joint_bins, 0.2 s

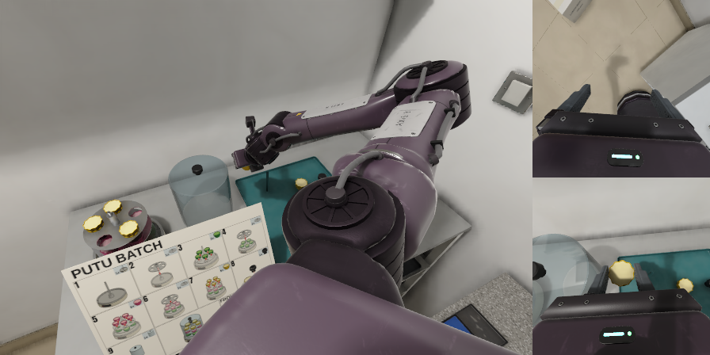R joints 72 108 -102 107 -24 -29 -60, 399 -632 197, 50 -46 -73, -68 -73 0, 45. L joints 22 2 15 76 -53 -93 38, 557 263 84, 10 0 -99, 0 -100 0, 110. Torso joints 855. Base. Head -66 45. Camera 87 -77 749, 28 -65 -70, -92 -40 0

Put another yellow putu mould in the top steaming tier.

145 133 142 142 98 129 125 91 128 128 128 128 128 128 128 255 128 128 128 128 128 128
